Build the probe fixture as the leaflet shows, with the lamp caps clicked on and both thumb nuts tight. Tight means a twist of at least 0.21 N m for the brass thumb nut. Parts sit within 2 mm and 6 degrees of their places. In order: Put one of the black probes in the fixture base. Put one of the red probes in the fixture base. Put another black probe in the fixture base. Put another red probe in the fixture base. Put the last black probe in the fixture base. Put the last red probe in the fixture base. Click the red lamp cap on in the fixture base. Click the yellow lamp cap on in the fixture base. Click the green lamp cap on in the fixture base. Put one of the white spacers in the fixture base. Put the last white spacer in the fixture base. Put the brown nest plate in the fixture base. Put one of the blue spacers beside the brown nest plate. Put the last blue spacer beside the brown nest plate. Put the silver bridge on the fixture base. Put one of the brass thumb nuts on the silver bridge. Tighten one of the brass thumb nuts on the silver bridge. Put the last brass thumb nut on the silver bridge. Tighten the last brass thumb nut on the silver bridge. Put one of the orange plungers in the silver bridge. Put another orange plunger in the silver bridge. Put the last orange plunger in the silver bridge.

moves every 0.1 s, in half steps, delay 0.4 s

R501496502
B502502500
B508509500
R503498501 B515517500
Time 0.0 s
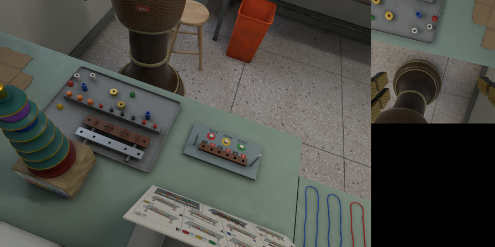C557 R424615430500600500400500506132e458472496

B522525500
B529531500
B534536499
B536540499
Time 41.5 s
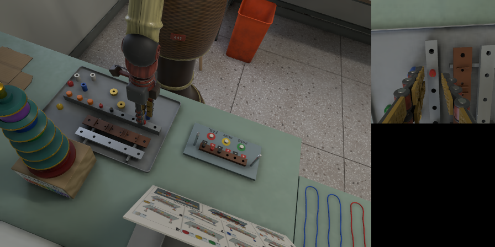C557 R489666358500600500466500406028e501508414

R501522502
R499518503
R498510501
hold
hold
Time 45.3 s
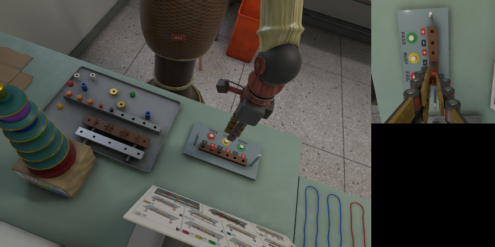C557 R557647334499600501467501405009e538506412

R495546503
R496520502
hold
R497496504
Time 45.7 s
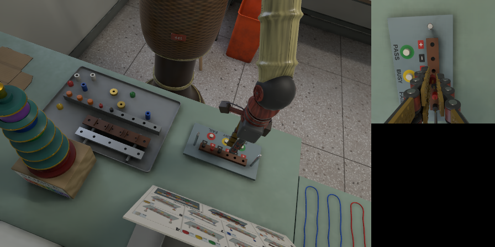C557 R561667333500600501467501405009e542521404

hold
hold
hold
hold
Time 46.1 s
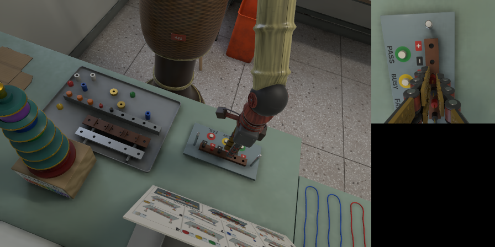C557 R561669333500600500467500405009e542523403

R496496502
hold
R497496504
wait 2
R496498502
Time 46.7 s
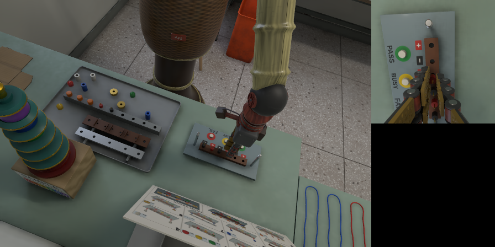C557 R561670333500600500467500405009e542523403

R496502502
R496504502
R496502502
R496500502
R499500503
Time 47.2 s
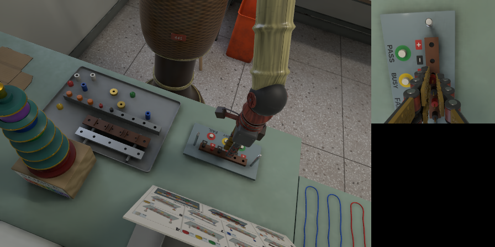C557 R560670333500600500467500405009e542523403

R499502503
R499502503
R497502504
R496502502
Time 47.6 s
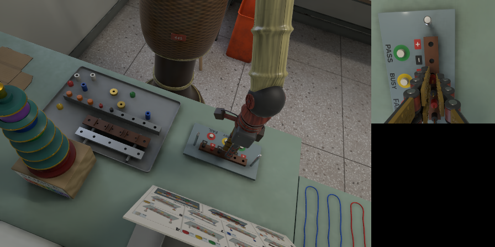C557 R560671333500600500467500405009e542524403

R496504502
R497506504
R497504504
hold
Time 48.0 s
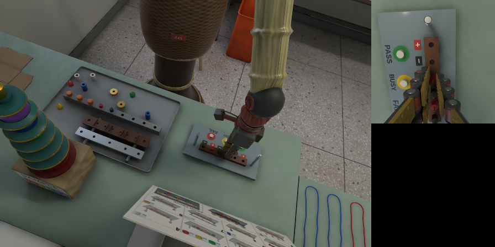C557 R560672333500600500467500405009e542525402

hold
R499498503500500500519
hold
hold
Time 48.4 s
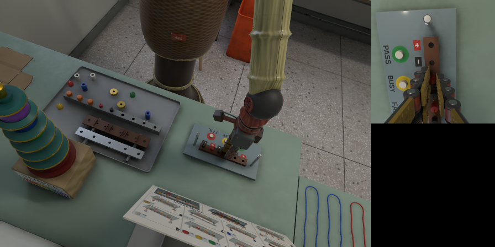C557 R560674333500600500467500405009e542526402

hold
hold
R498496501
hold
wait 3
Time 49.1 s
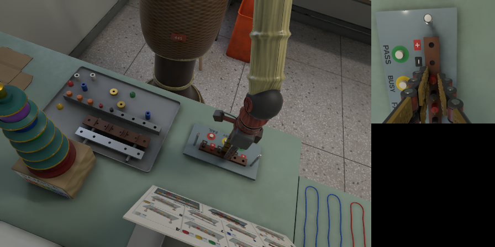C557 R560674333500600501467500405022e542526402

hold
R499494503
R497482504
R497464504
R498438501
R498414501
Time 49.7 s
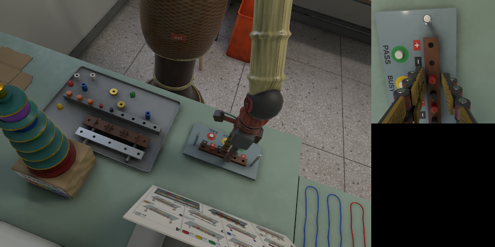C557 R560674333500600500467500405029e542526402

R490404503
R474414511
R450430517
R423446525
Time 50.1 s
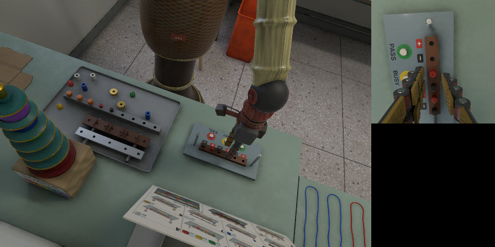C557 R560665333500600500467500405029e542521404

R402464534
R395478537
R394488538
R395494537
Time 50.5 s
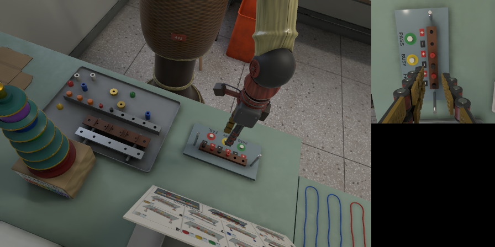C557 R553648336500600500467500405029e537508411

R394502538
R393504538
R393504536
R393504536501502502500
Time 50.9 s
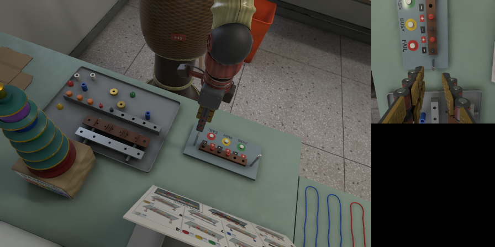C557 R530644344501600500467500405029e526500417

R393506538
R393506536
R393510538
R395514537
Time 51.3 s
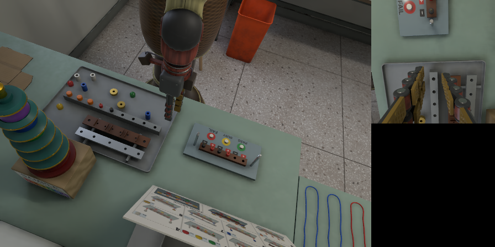C557 R508645352501600500467500406029e514497420

R397522536
R401532534
R414546530
R435558523
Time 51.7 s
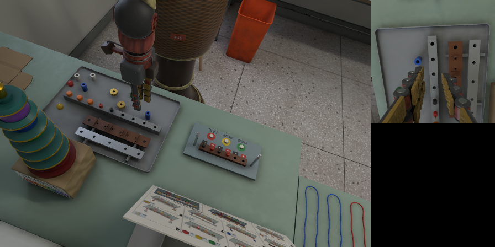C557 R485648360501600500467501406029e501496423

R461560516
R483550507499502503500
R498530501
R503510501
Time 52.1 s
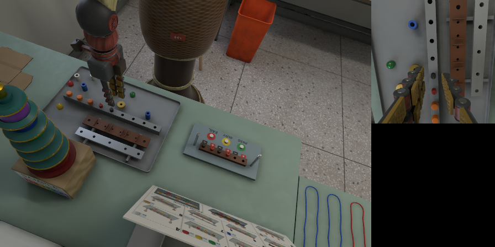C557 R465656367501600501466501406029e489500423

hold
R502498504
hold
R501502502
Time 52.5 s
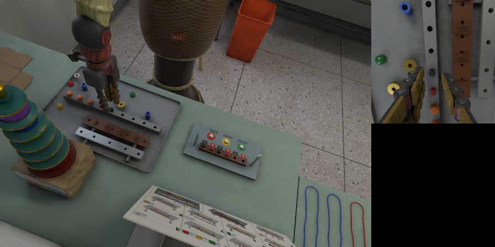C557 R461666368500600501466501406029e484508420

R503508501
R504518503
R504522503
R501520502
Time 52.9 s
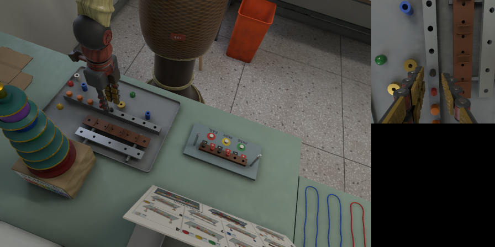C557 R461666368500600500466500406029e484508420

R501516502
R502508504
R502500504
hold
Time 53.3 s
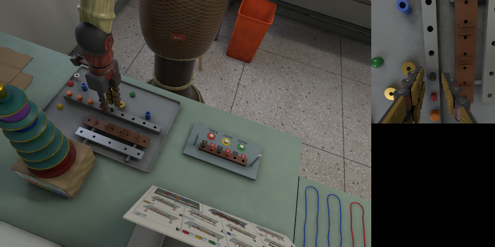C557 R461671368500600500466500406029e483512418

hold
hold
hold
hold
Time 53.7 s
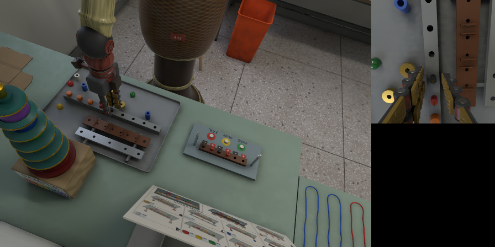C557 R461673368500600500466500406029e483513417

R504496500
R505496502
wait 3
R501496502500500500471
hold
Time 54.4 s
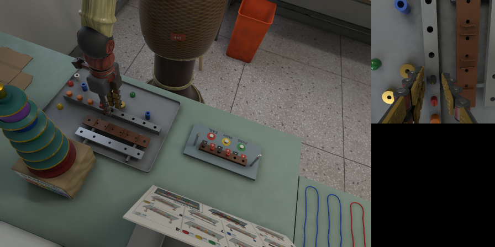C557 R461673368500600500466500406029e483513417

hold
hold
hold
hold
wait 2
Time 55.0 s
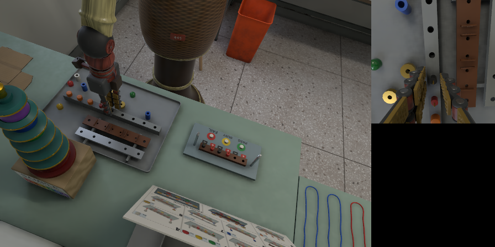C557 R461673368500600500466500406020e483513417

hold
hold
R501476502
R503452501
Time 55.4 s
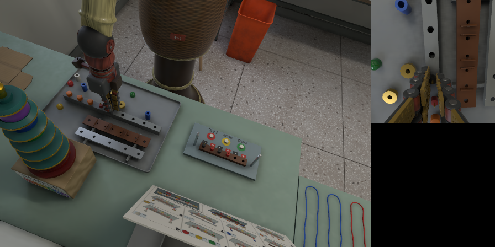C557 R461673368500600500466500406010e483513417

R514428497
R530418493500502500500
R552418484500504500500
R574428477502506499500
R591444470502506499500
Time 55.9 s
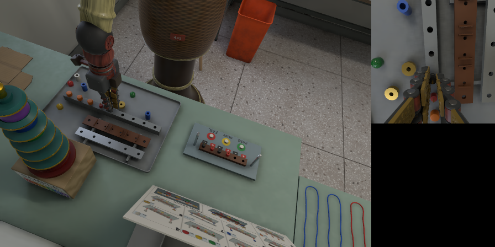C557 R461668368500600500466500406010e484509419

R599458468502506499500
R602466466501506497500
R605472467499506498500
R605480467499506498500
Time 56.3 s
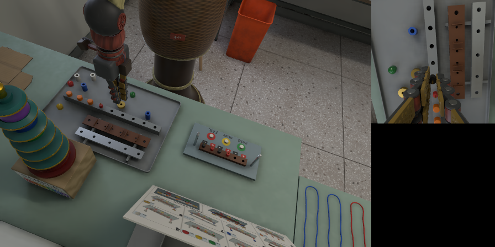C557 R472652365499600500463500407010e493498424

R605484467499506498500
R604488465499506498500
R604490465499506498500
R604490465499506498500
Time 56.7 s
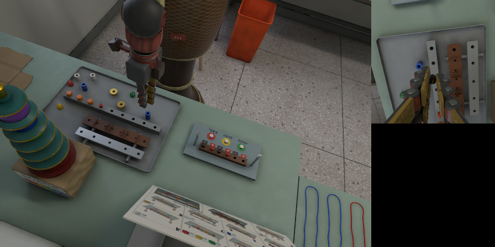C557 R497644356499600500458500409010e509494423

R603492468499508498500
R603494468501508497500
R604496465499506498500
R602502466499506498500
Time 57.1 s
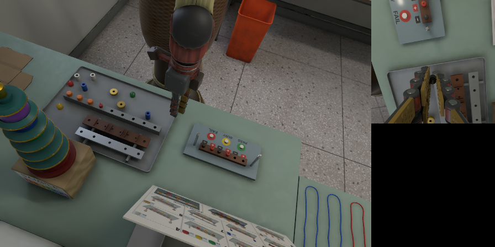C557 R517642349499600500455500411010e518496421

R600508467499506498500
R596518467
R589532471499504498500
R567552478498504496500
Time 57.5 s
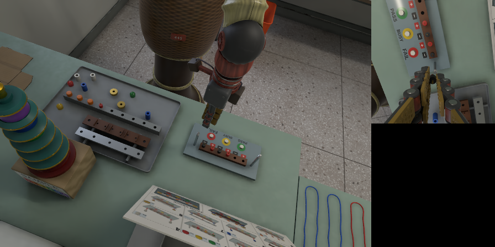C557 R540641341499600501450500413010e529500417

R542568489498504496500
R517580498
R501580502
R495568503
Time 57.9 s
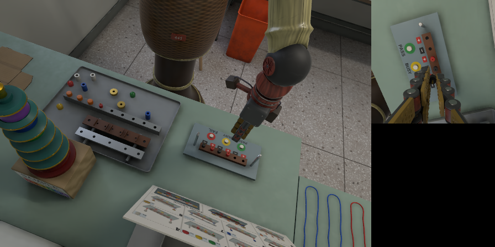C557 R563647332499600501446500416010e543512409

R495546503
R496520502
R497502504498500501500
hold
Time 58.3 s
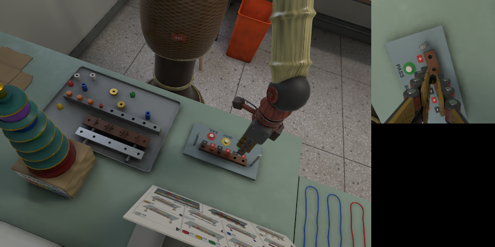C557 R567663331500600501445501416010e545521405

hold
hold
hold
R496498500
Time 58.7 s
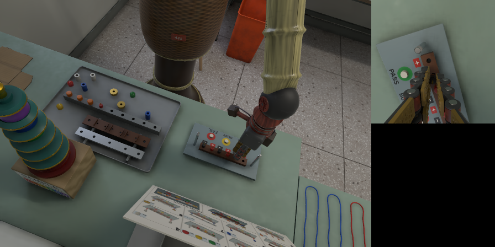C557 R567669331500600500445500416010e546525403

R494496501
hold
hold
hold
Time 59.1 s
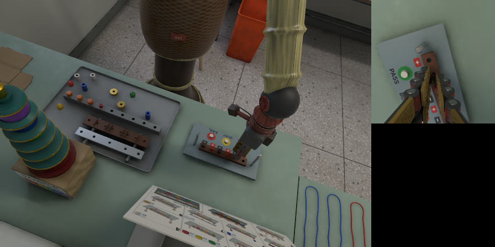C557 R567669331500600500445500416010e546525403

R499498503
R499502503
R496504502
R496504502
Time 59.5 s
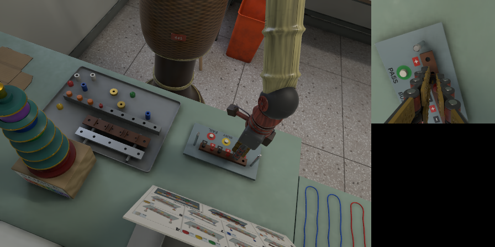C557 R566669331500600500445500416010e545525403

R498502501
R499502503
R499500503
R497500504
